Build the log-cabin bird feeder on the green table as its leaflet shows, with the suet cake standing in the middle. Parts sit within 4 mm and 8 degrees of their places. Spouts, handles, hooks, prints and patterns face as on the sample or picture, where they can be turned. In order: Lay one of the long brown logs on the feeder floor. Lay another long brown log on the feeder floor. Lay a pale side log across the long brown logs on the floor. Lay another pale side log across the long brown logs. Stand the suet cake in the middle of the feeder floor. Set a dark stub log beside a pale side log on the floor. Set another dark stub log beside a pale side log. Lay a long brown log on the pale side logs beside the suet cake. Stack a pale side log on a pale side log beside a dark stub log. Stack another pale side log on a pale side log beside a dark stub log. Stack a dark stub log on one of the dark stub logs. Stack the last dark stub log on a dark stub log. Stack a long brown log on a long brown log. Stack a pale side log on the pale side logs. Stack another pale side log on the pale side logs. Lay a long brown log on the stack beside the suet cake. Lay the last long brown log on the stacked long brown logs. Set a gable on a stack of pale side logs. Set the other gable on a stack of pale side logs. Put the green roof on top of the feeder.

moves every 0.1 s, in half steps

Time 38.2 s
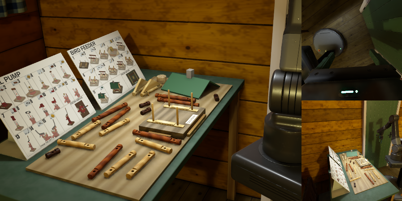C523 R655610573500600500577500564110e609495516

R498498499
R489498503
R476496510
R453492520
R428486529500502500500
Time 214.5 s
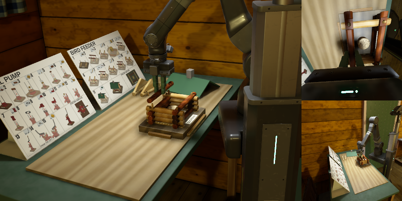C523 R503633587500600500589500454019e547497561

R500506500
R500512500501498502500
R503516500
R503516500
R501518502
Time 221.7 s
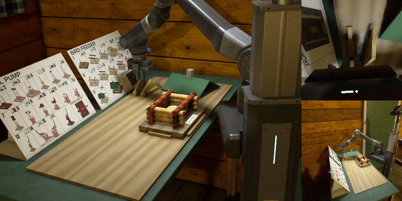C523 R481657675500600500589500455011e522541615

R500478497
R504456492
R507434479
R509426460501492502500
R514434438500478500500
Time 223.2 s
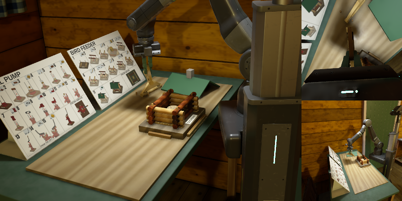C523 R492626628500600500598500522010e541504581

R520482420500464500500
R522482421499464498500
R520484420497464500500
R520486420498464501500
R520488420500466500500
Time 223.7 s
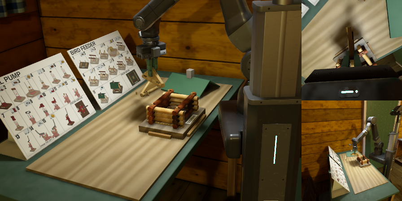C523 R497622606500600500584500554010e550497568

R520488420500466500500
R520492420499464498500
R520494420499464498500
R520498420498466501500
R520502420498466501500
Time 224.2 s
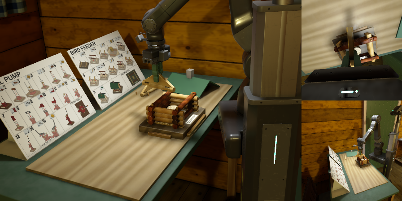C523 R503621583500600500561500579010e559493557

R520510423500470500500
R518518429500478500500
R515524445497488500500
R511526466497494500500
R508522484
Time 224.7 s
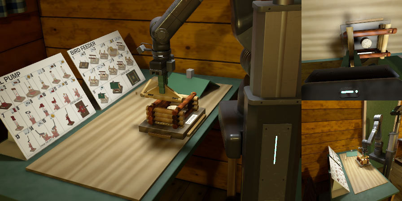C523 R507626566500600500546500589010e559492551

R503514495
R502506499
hold
R501500502
hold
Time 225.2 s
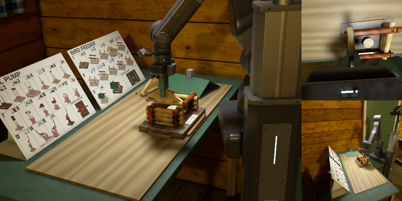C523 R507628566500600500546500589010e557493551

hold
hold
hold
R502500503
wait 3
R503504500
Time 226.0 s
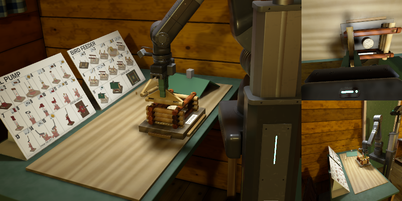C523 R507628566500600500546500589010e557493551

R503512500
R501516502
R501516502
R504516502
R503516500
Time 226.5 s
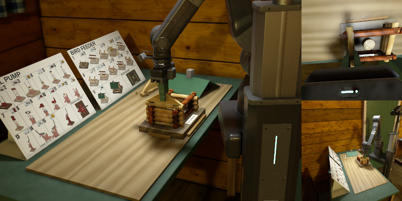C523 R507633566500600500546500589010e552495551

R503510500
R501506502
hold
hold
R501506502500500500524
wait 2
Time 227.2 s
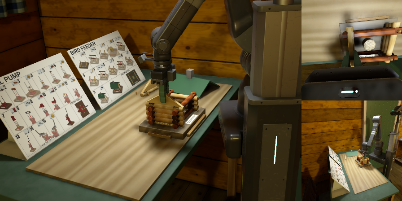C523 R507634566500600500546500589010e551495551

hold
hold
hold
R503490500
R503476500
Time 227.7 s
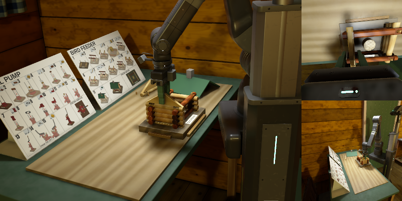C523 R507633566500600500546500589034e551495551

R502454506500496500500
R500428516500492500500
R497418535500484500500
R495424558500474500500
R491440579500468500500
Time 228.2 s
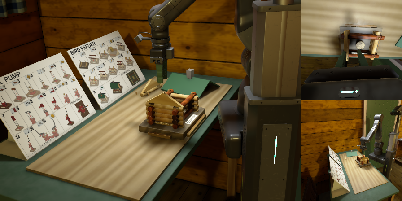C523 R506614576500600500531500595034e567490553

R490458590500464500500
R488476597500462500500
R487490600500462500500
R489500601502464499500
R490508603503464500500
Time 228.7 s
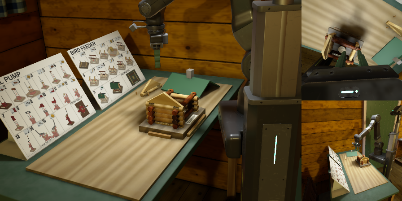C523 R502610603500600499496501600034e562492562

R489514601503462500500
R490520600503462500500
R489524598500464500500
R488528597500464500500
R489532596501462502500
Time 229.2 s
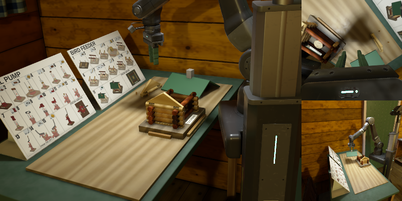C523 R499616630500600499461501592034e550499577

R491536594503462500500
R491538592503464500500
R489542588501464502500
R490546587501464502500
R490552584500464500500
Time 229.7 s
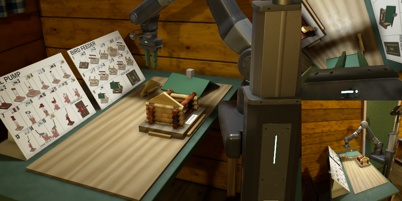C523 R496628656500600499432501573034e539511595

R491554576502468499500
R494556563503476500500
R495550545501486502500
R498540527
R500528513
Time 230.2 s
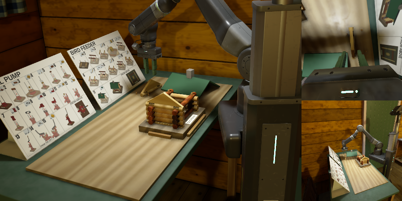C523 R494642669500600499421501562034e532524609

R500516503
R500506500
R502500499
hold
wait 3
R502498496
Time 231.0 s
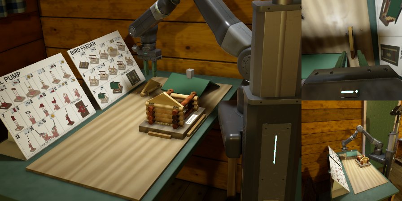C523 R494644670500600500421500562034e531526610

R501498494
hold
hold
hold
R502510499500498500500
R500526500
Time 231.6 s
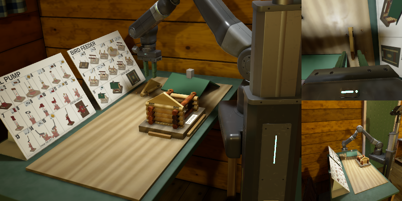C523 R494646669500600499421501561034e531526610

R501542502
R502548499
R502542499
R502530499
R502516499
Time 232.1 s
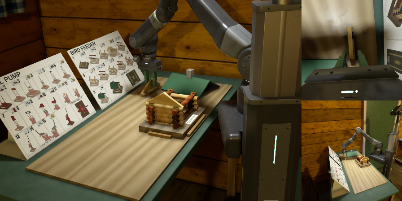C523 R494657670500600499421501561034e528532613

R503508498
R502502499
hold
hold
hold
R500498497501500502474
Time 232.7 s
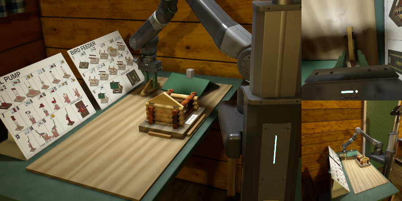C523 R493657670500600500421500561034e527533614

hold
hold
hold
hold
hold
R502490499
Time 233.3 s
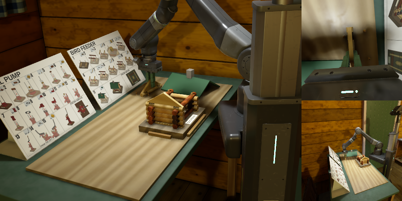C523 R493657670500600500421500561011e527533614

R502476499
R505454493500502500500
R509430483500506500500
R513422469500514500500
R519434457500524500500
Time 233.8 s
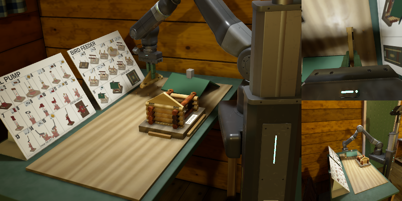C523 R495644666500600500424500566011e532523608

R523448449500532500500
R525456444500536500500
R525460442500536500500
R525464442500536500500
R527466440499536498500
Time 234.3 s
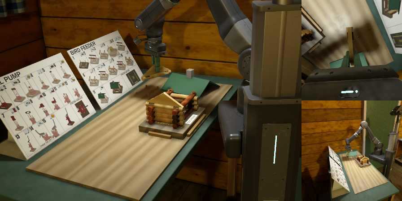C523 R501632651500600500450499587011e540510595

R527470440499536498500
R525472439500536500500
R527474438500536500500
R529476436500536500500
R529480436498536501500
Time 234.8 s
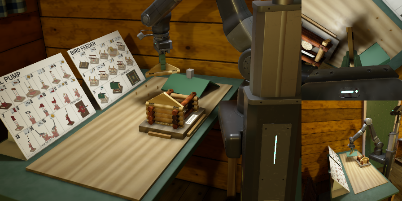C523 R509625634500600501483499599011e549500583

R529482436498536501500
R529482436499536498500
R529486436499536498500
R529490436500536500500
R530494435500536500500
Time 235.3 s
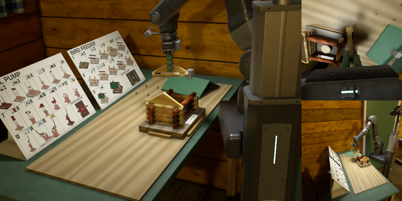C523 R516621617500600500518500598011e559494571

R530498435498536501500
R529506436498532501500
R527516440500528500500
R523524451499520498500
R515526470
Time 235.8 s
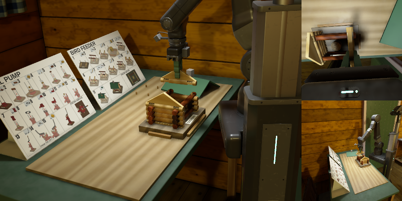C523 R523624600500600500545500589011e565491563

R507524487498504501500
R503516495
R502508499500500500500
hold
hold
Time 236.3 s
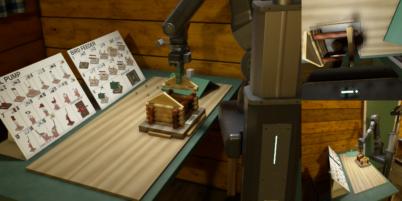C523 R524628598500600500546500589011e562492564

hold
hold
hold
R502500503
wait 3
R500506500
R500512500
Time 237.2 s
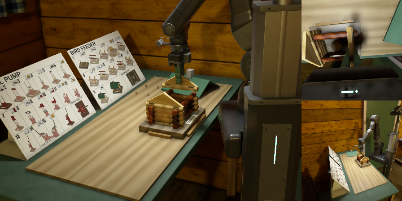C523 R524629599500600500546500589011e561493565

R503516500
R503518500
R502518499
R502514499
R502510499
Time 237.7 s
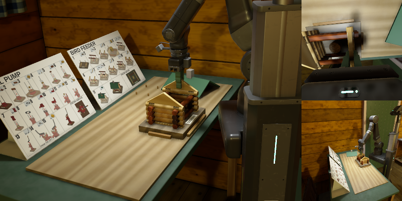C523 R524634599500600500546500589011e556494567

R502506499
hold
hold
R502502499500500500539
hold
hold
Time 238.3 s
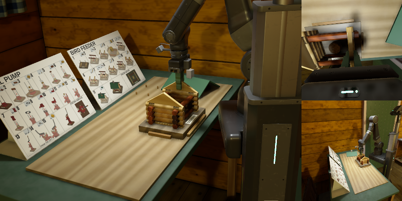C523 R524634599500600500546500589011e555495567

hold
hold
R501500502
R501498502
hold
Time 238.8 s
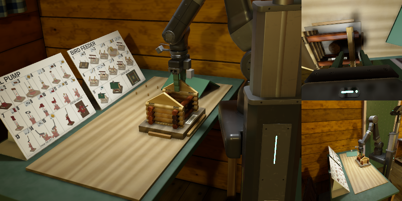C523 R524635599500600500546500589050e555495567

R503496500
R503484500
R502468503500498500500
R506444513500490500500
R508428527500484500500
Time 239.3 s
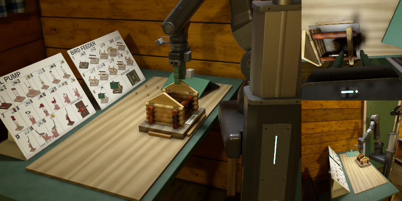C523 R524625601500600500541500591050e562492565

R512434544500474500500
R515450557500466500500
R517466566500464500500
R518476570500464500500
R520484573500462500500
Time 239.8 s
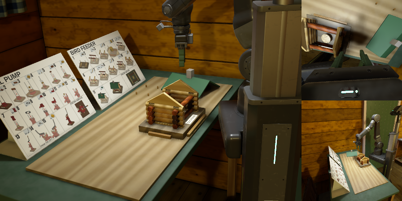C523 R528614618499600499510501599050e570491566

R519492575502462499500
R519498575502464499500
R519502575502464499500
R519506575500462500500
R519510575500462500500
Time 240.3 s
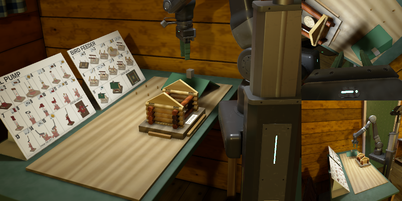C523 R533615639500600499474501597050e566493577

R520514573503464500500
R519518572503464500500
R519522569500462500500
R518526568500462500500
R517532566503464500500
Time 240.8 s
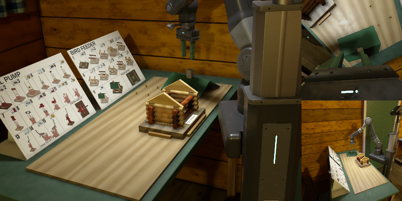C523 R538621659500600499442500582050e562500593

R517536563503464500500
R515542557500468500500
R513546548500476500500
R511542533503486500500
R507534515503494500500
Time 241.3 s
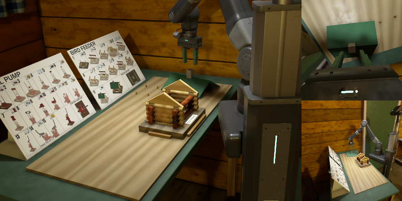C523 R541633672500600500425500566050e559509607

R504522505
R501510502500500500500
R502504499
hold
hold
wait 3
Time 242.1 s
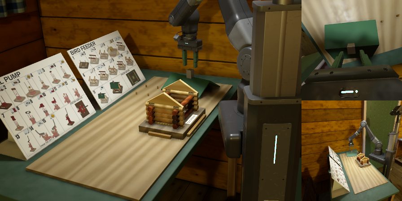C523 R541636673500600500425500566050e558511610

R499496496
hold
R502498496
hold
hold
R500510497
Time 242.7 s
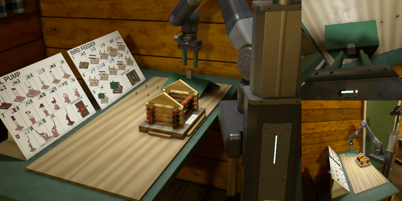C523 R541636672500600500425500566050e558510610

R502522496
R502534496
R502540496
R502536499
R502524499
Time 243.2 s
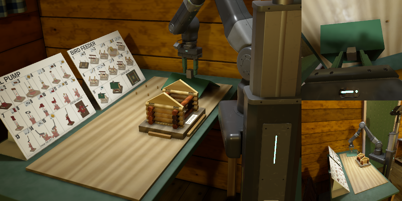C523 R541645672500600500425500566050e555515614

R502514499
R500506497
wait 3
R502498499500500500475
hold
hold
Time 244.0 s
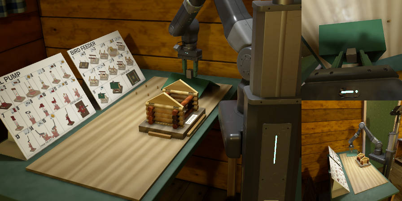C523 R541647672500600500425500566050e554516615

hold
hold
hold
R502490499
R502478499
